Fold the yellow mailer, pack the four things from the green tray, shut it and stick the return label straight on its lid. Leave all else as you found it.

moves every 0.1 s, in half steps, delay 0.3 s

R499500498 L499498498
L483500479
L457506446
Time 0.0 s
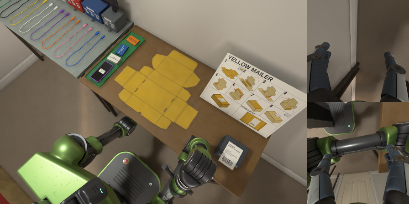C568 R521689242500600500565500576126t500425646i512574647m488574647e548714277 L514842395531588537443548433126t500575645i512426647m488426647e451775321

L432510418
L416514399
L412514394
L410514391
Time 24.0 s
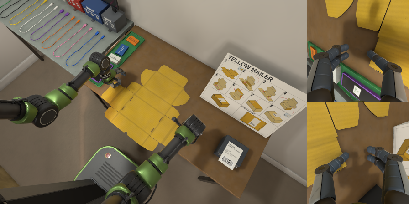C568 R542729311525585547563449558042t500470645i512529646m488529646e480654236 L446729384538585536460551423043t500531645i512471647m488471647e387654306

hold
hold
hold
R498496499t500492501i500501500m500501500 L498496499t500497501i500505500m500505500
R501488502 L501490502t500496501
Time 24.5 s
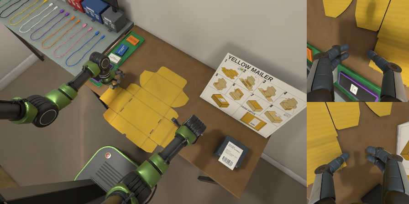C568 R541729309522587545565453560042t500470645i512529646m488529646e480654236 L445729382537587533459547422043t500531645i512471647m488471647e387654306

R503480505 L505480505t500495500i500505500m500505500
R496476505501502498500 L506476508497496497500t500498500i500501500m500501500
R457472506501506490500t500501500 L515482506487478488500t500494498i500504499m500504499
R409470505500512479500t500505499 L525494507475458476500t500497500i500502500m500502500
R371472501499512473500 L531502509466442467500t500496499i500503499m500503499
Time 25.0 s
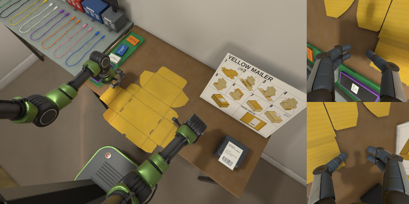C568 R542727310522587544565453560050t500463646i512530646m488530646e480654236 L446727383537587533459547422034t500527646i512476647m488476647e387654306

R354474496502512471500 L533504509460434464500t500501500i500499500m500499500
R351478489503508474500t500502500 L533504509458432463500t500501500i500499500m500499500
R352482481505504476500 L535502508456430465500
R354484471504502478500 L537502508456430465500
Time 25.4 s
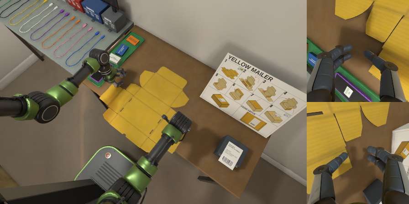C568 R529723311534584542563447557046t500467645i512530646m488530646e471657230 L450726384540586530483540410027t500523645i512478646m488478646e388653309

R355486463506500479500 L535502508454430464500
R357488455508498479500 L535500510453432466500
R357492447508496477500 L535498510452432465500
R361498442513494477500 L534498512451432467500
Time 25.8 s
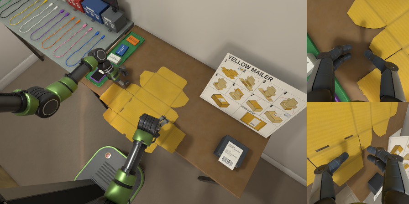C568 R505720309546578542556438554045t500468646i512530646m488530646e460658216 L456727386545585526525516405029t500524645i512477646m488477646e388651314

R362506436516492473500 L532498511451432467500
R367518435525488470500 L532498513451434467500
R371532441532486468500 L532500513450434469500
R378554459543482466500 L529502514449434469500
